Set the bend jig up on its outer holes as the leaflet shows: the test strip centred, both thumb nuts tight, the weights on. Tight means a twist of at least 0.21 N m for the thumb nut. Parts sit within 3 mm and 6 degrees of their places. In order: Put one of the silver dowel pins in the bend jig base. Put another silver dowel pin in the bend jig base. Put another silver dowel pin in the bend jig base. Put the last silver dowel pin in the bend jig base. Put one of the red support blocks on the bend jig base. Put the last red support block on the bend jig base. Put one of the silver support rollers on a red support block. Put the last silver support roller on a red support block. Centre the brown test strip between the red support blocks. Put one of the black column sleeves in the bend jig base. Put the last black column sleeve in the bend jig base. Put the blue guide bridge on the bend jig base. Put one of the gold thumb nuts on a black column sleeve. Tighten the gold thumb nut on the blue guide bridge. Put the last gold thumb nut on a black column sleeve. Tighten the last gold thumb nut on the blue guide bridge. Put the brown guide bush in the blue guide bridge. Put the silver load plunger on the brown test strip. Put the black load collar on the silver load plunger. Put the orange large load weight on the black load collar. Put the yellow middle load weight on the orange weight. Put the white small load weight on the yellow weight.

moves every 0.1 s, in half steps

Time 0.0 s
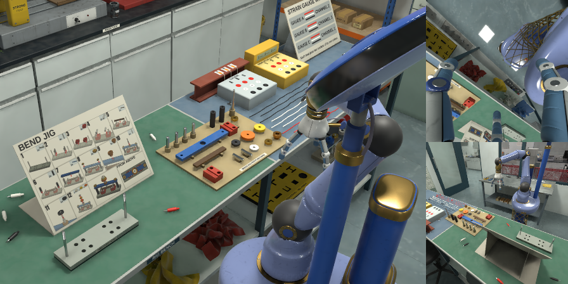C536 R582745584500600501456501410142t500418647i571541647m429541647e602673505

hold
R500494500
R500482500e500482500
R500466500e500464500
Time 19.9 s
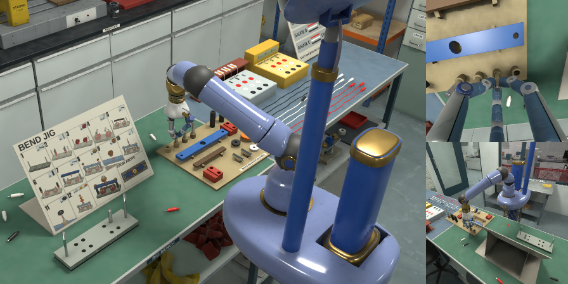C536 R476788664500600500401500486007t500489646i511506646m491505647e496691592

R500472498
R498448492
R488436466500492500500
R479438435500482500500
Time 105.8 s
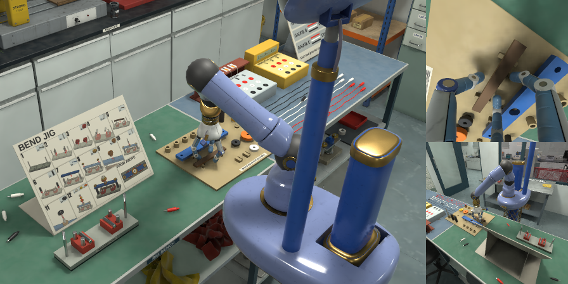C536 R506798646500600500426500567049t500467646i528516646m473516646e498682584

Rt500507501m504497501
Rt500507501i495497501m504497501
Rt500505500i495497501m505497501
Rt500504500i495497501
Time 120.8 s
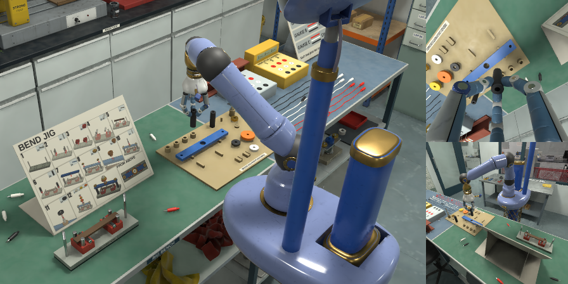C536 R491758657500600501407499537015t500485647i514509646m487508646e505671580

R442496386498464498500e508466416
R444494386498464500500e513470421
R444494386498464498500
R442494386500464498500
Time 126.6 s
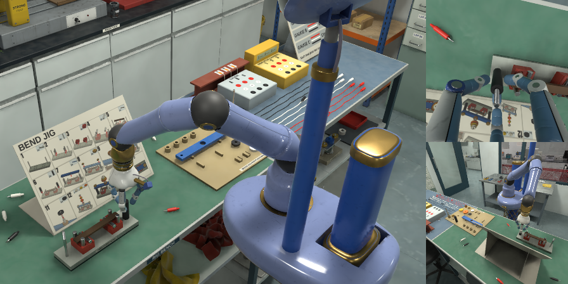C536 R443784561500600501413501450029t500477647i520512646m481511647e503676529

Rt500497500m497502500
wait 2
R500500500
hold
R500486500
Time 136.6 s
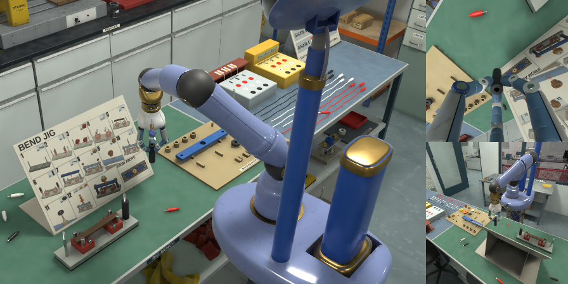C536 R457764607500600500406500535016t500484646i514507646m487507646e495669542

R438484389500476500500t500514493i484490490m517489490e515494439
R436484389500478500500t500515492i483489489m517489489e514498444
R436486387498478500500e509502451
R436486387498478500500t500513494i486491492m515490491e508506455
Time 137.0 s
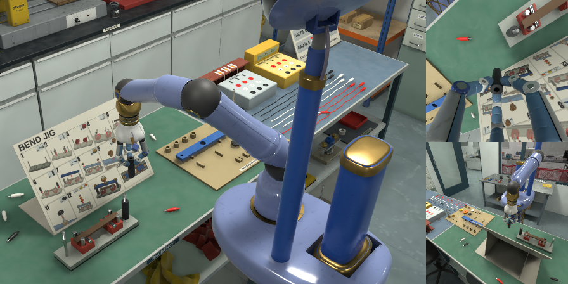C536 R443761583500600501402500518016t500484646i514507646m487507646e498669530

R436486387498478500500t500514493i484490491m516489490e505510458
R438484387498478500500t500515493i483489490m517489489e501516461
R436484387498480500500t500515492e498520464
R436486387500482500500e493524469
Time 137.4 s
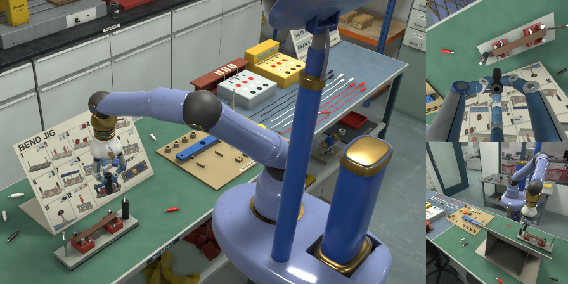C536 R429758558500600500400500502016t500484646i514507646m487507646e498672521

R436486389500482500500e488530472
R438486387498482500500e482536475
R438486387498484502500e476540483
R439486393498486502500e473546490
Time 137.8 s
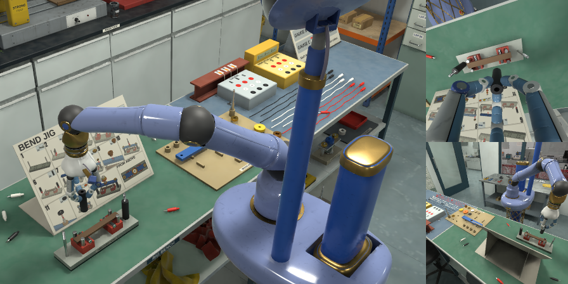C536 R417755537501600501400501491016t500484646i514507646m487507646e494680515

R443490402498488502500e467552497
R459506429498492500500e471548500
R474518459
R488514484
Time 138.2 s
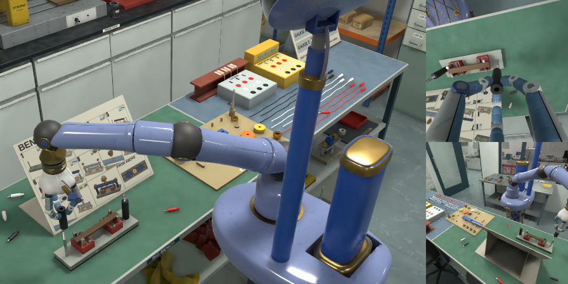C536 R407755519501600501401501483016t500484646i514507646m487507646e488690515

R497506497
R500500500498498502500
hold
hold
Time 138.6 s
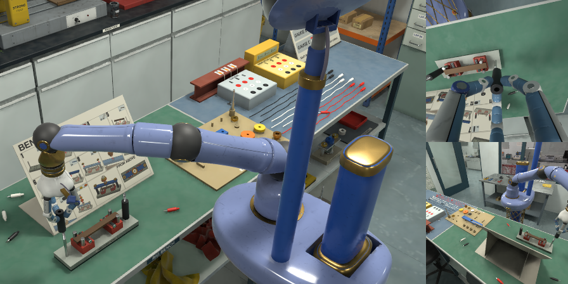C536 R406756517500600500402500483016t500484646i514507646m487507646e488690515

hold
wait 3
R501504506t501515493i484488490m517488489
R503508512
R502508510
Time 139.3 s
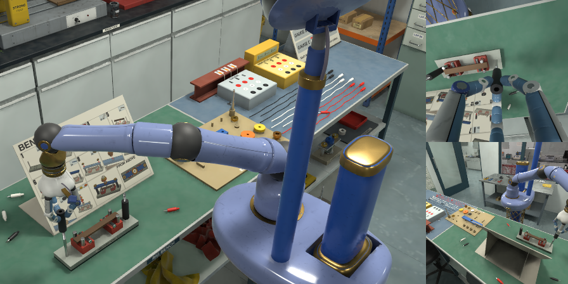C536 R407757519500600500402500483016t500484647i515507646m487507646e488690515

R500508502
R502510500
R502514500
R500520500
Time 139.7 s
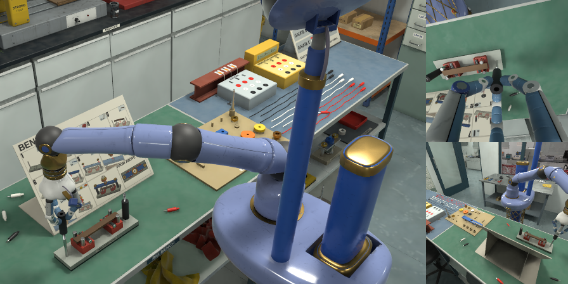C536 R407760519500600500402500483016t500483647i515506646m487507646e488690514

R500528500
R500542500t501513493i486491492m514489491
R502552500t501511495i489493494m511491493
R500558498t501511495
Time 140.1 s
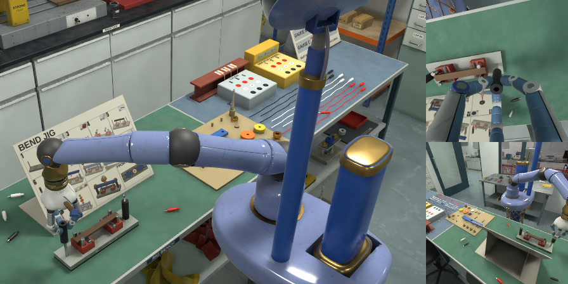C536 R407769519500600500402500483016t500483647i515507646m487507646e487693513

R500558498t501513494i487492493m513490492
R502556500t501514493i486490491m516489490
R502548498t501516492i484489490m518488488
R502538498t501516492
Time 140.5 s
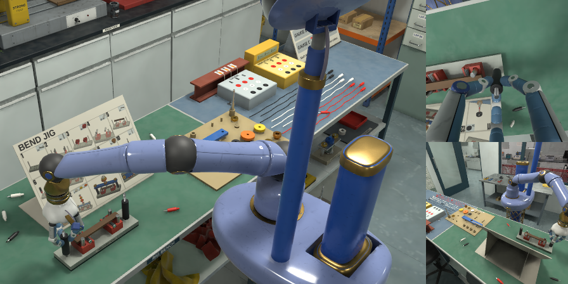C536 R407782519500600500401500483016t500484646i514507646m486507646e486698512

R502526498t501515492e500516490
Rt501515492e502512489
R502504498
hold
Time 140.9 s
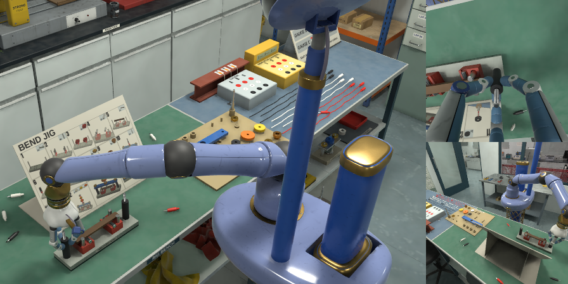C536 R407784519500600500401500483016t500483646i514507646m486507646e486701511

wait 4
Rt500508497i492494496m510494495
Rt500501500i499500500m501500500
Rt500499500i501500500m499500500
Rt500498500i502501500m499500500
Rt500498499m499500499
Rt500497499i503501499m499501499
Rt500492500i507504500m493505499
Rt500487500i512508500m487509499
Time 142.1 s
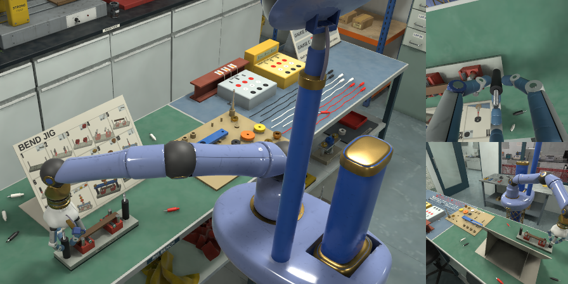C536 R407784518500600500402500483026t500478646i518509646m481509646e486701511

Rt500483501i515510501m484511500
Rt500485500i514509501m486509501
Rm492505501
Ri505503500
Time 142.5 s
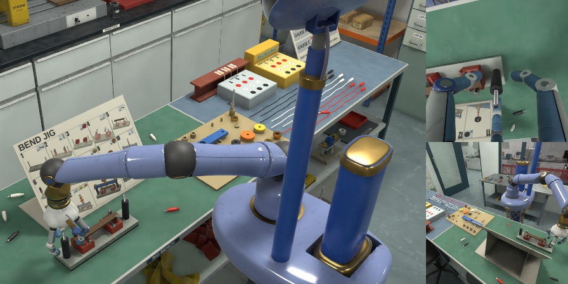C536 R407784518500600500401500483063t500460647i533519647m465520647e486700511

hold
hold
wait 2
R500484502
R500458502
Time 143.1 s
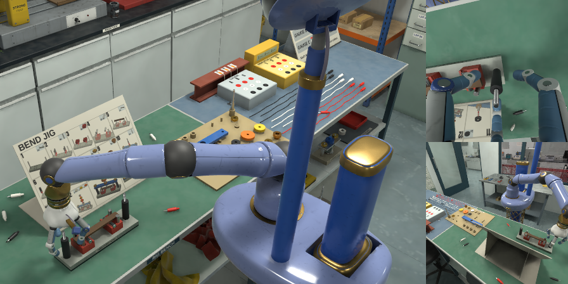C536 R407783518500600500402500483066t500459646i535520647m465520647e486700511

R502428502500502500500
R505402503
R517400523500504500500
R535418556500510500500
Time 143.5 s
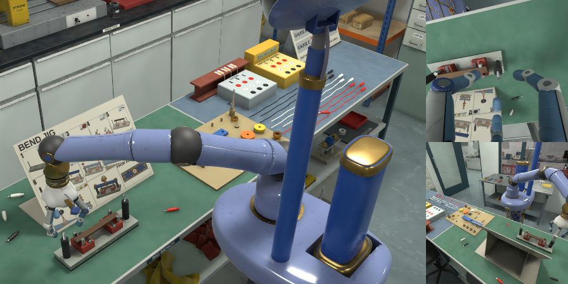C536 R408765520499600500401499484066t500459646i535520647m465520647e489690513

R553452582500514500500
R563490599502514498500e532448507
R566514604502516498500e525462509
R567522606502516498500e518466516
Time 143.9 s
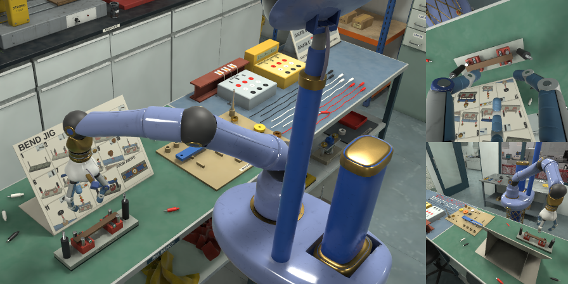C536 R419760537499600500400499493066t500459646i535520647m465520647e496677515

R569524607500518498500e513470522
R569524607500520498500e508476527
R567522606502520498500e505480530
R568522604502520498500e499484533
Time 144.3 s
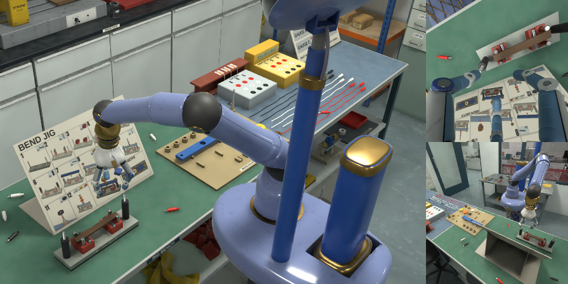C536 R435765562499600500400499509066t500459646i535520647m465520647e499671521

R568522604502522500500e496488536
R566522604502522500500e491492541
R567522606502522498500e488496546
R566522604500524498500e485500551
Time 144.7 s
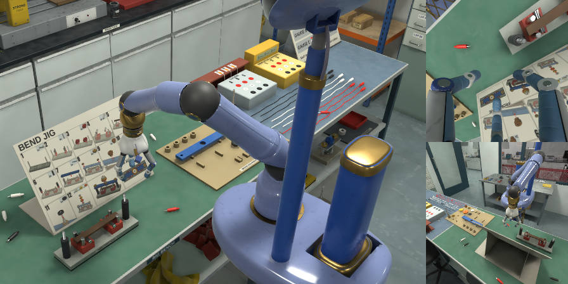C536 R447769582499600500403499523066t500459646i535520647m465520647e497669530

R566522602500524500500e484504555
R566520604502522500500e485508559
R568520604502520500500e483512563
R568522604502520500500e482516568
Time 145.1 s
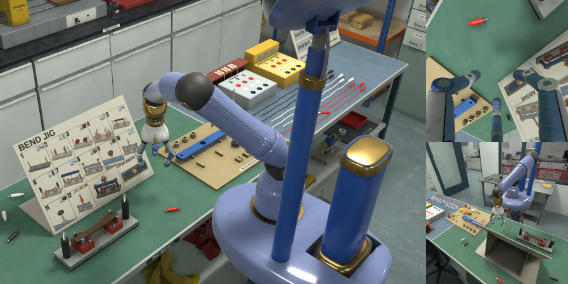C536 R463775607500600500409500540066t500459646i535520647m465520647e494671544

R566522604502522500500e484518573
R566522604502520498500e487522579
R566520602500518498500e490526582
R566520602500518500500e494530583
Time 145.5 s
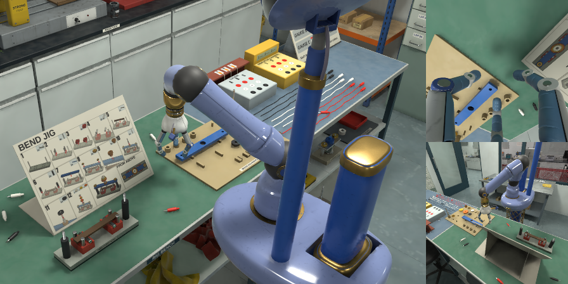C536 R478780630500600499416501554066t500459646i535520647m465520647e491675561

R566522604502518500500e501532586
R566522604502516500500e508534588
R564520600502514500500e511536586
R560518595502512502500e516538582
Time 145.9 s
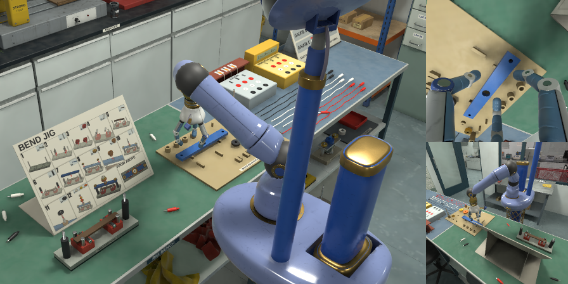C536 R492785652501600499423501564066t500459646i535520647m465520647e492683580

R550522577502508502500
R531530548502506500500
R514526524
R504514507
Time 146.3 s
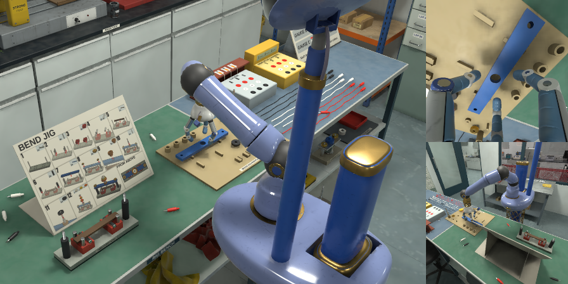C536 R500790664500600499426501567066t500459646i535520647m465520647e494690592

hold
hold
hold
hold
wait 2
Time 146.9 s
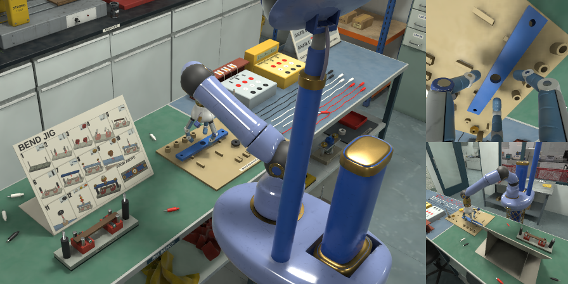C536 R500791664500600500426500567066t500459646i535520647m465520647e494690592

R495512503
R493526506500500502500
R495530505
R497526503
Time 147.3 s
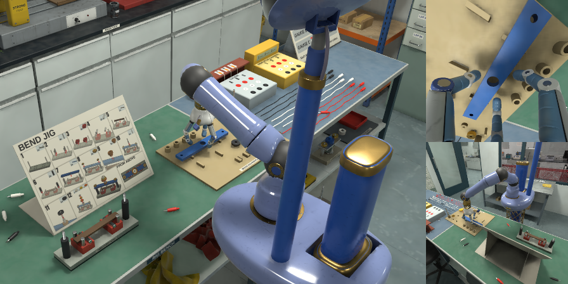C536 R499795665500600500426500567066t500459646i535520647m465520647e494693593

R498514500
hold
hold
hold
Rt500509500i494497500m506496500
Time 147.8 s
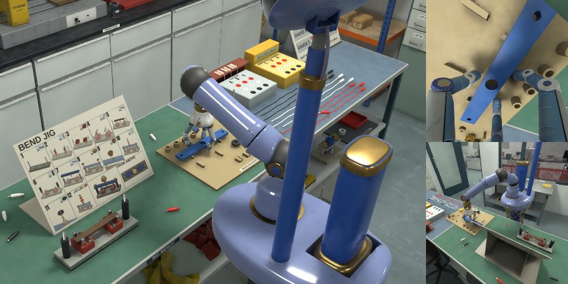C536 R498797665499600500426500567066t500459646i535520647m465520647e494694594

Ri495497501m505497501
Rt500509500m505497501
Rt500507500i495497501m505497501
R500500500t500508500i494497500m506497500
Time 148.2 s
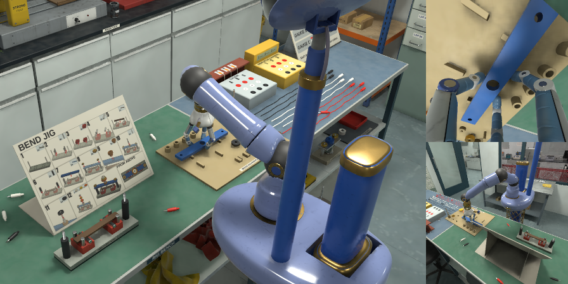C536 R499797665499600500426500567052t500468647i530517648m470517648e494694594

Rt500510499i494496499m507496499
Rt500511498i493495499m507496499
Rt500511497i495495499m505495499
Rt500510496m503495500
Rt500508496i497495500
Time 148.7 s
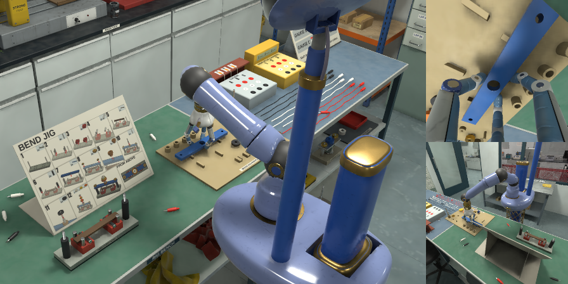C536 R499797665499600500426500567047t500470648i527518648m474518648e494694594

Rt500506496i498495500m501495500
hold
hold
hold
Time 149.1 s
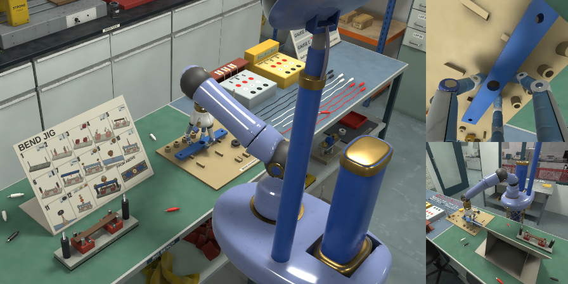C536 R498797665499600500426499567047t500470646i527517649m473517649e494693594

hold
R502502500
hold
hold
hold
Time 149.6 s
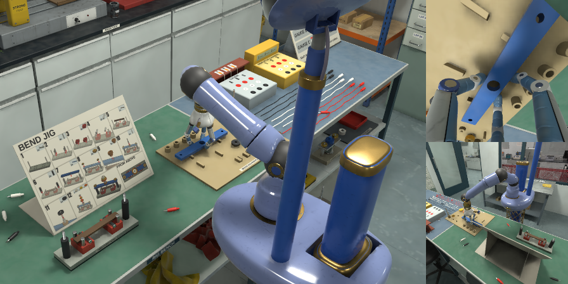C536 R499797665499600500426499567047t500470646i527518649m474517649e494693594

R500472498
R496442491e499470476
R483420471e493456452
R467414446500498500500
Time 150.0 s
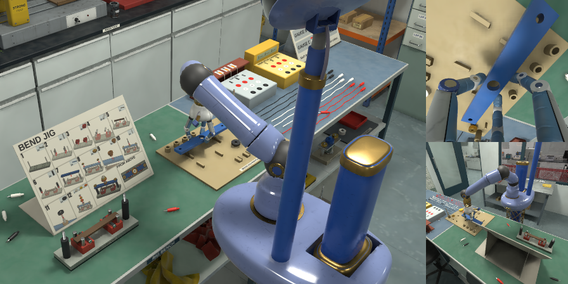C536 R498789663499600500426499567047t500469646i526517649m473517649e494688588

R451434419
R441460401
R435476394e484468403
R435482392e489476404
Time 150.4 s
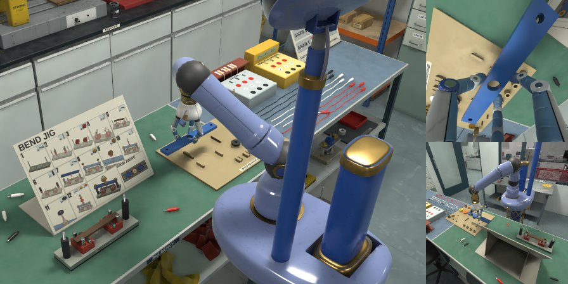C536 R485777643499600501425499566047t500469646i526517649m473517649e492677569

R434484390e495478407
R432484390e502480409
R432484390498498500500e505484415
R435484392e510486418
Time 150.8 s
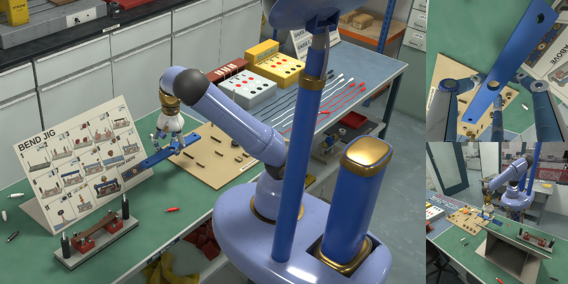C536 R471774619500600501425499566047t500469646i526517649m473517649e492673549

R435482392e513490421
R435484392e514494425
R435484392e515498429
R435484394498498500500e516502433
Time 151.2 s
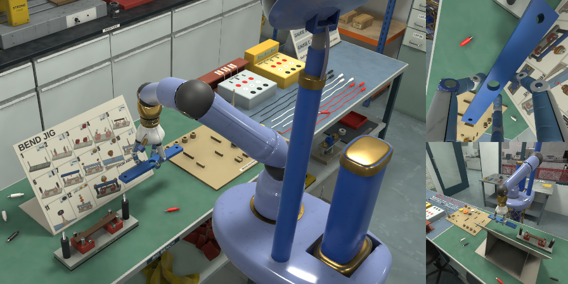C536 R457770596500600501425499566047t500469646i526517649m473517649e495671532

R435482394e515506439
R435482392e514508444
R435484392e511512448
R433484394498498502500e508516453
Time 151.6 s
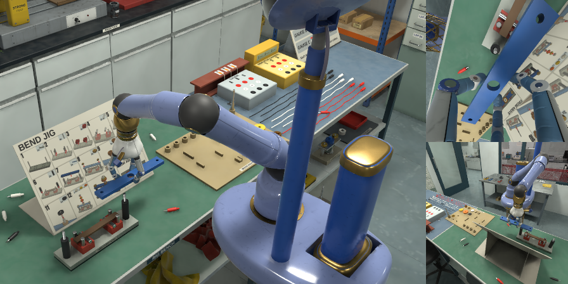C536 R443767572500600501424500565047t500469646i526517649m473517649e497673519

R433482394e507520457
R435484394
R438488397
R444496408
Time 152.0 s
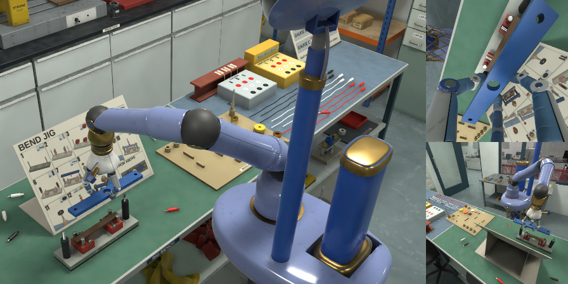C536 R429764549500600501424500565047t500469646i526517649m473517649e498678511

R464518438
R481534471e487528487
R494526493e492518492
hold
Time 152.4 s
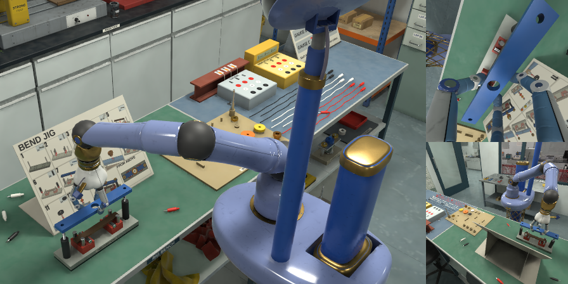C536 R423769541500600500424500565047t500469646i526517649m473517649e495684508

hold
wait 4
R500498500
hold
hold
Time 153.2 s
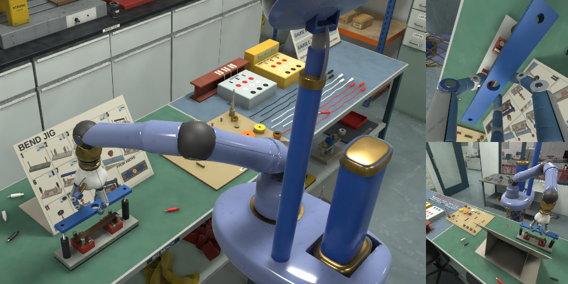C536 R424769541500600500424500565047t500469646i526517649m473517649e496684508

R500502500505498503500
R500506500510498506500
R500506500
R500506500503500503500
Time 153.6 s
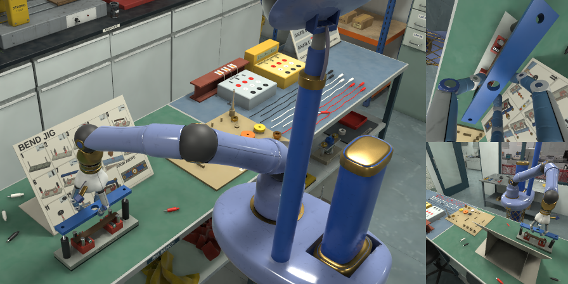C536 R423771541497600504423495564047t500469646i526517649m473517649e497684506

R500510502
R502510500
hold
R500500500
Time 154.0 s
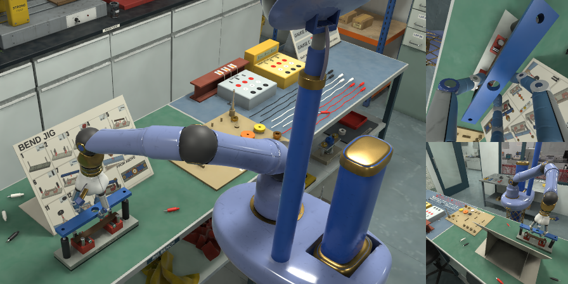C536 R423773541496600505423494564047t500469646i526517649m473517649e497685505

hold
hold
hold
R502512502
R500526500
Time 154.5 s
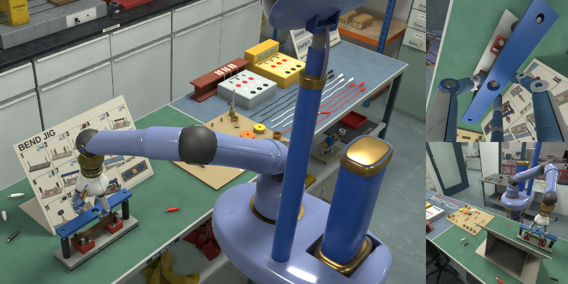C536 R423775541496600504423494564047t500469646i526517649m473517649e496685505

R500530500
R500524500
R502512500
R500502500
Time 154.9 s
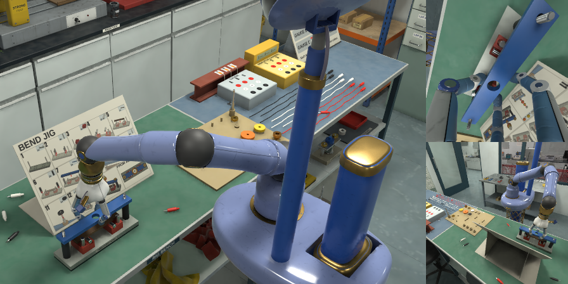C536 R423779541496600504423494564047t500470646i526517649m473517649e495687505

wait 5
R500500502t500500501i499498500m501498500
Rt500501500i500500501m501500500
R500500500t500499500i501501500m499501500
Rt500499499i502501499m498501499
Rt500498499m497501499
Rt500497500i503501500m496501500
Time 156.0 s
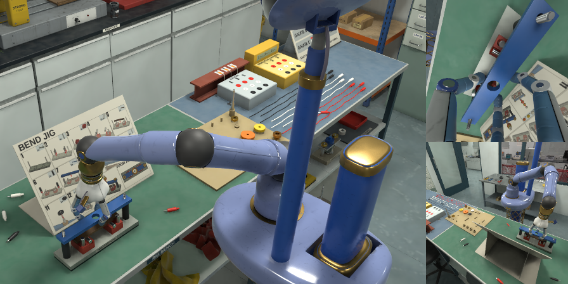C536 R423780541496600504423494564050t500467646i528519649m472519648e495687505

Rt500491500i509504499m491504499
Rt500492501i508503499m492503499
Rt500495500i505501498m495501498
Rt500500501m499499499
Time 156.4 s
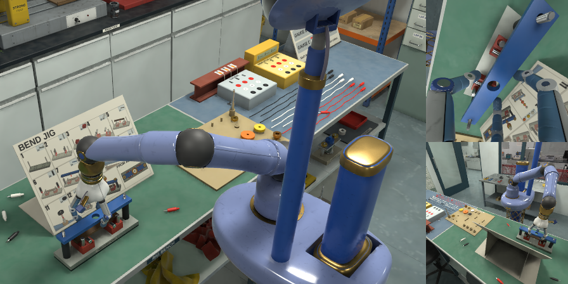C536 R423780541496600504423494564066t500459646i535521648m465521647e495687505

Ri500499499
hold
R500484500
R500458500
R510432508e519470502
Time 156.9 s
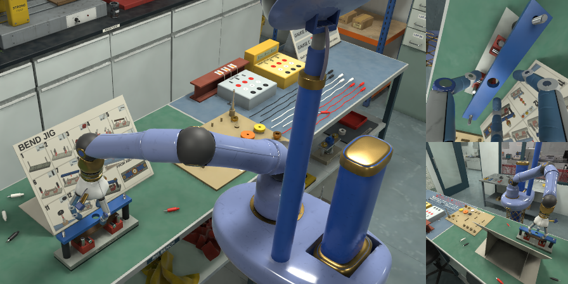C536 R423775541496600504423494564065t500460647i535520647m465520647e496685506

R523416521e528458506
R545432543500502498500e531450511
R571472568e528452516
R587504585500504498500e525456519
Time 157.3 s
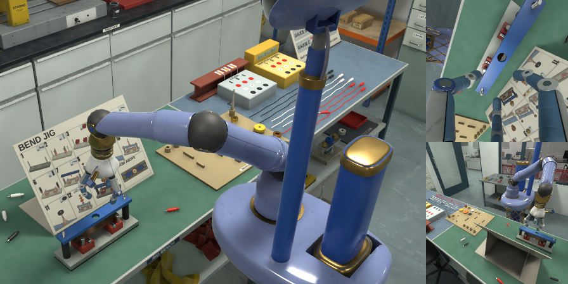C536 R432763550496600504424494565065t500460647i535520647m465520647e503675508

R592516588500504498500e520462524
R592518588e513468530
R592520588499504496500e508472535
R592518588e505474540
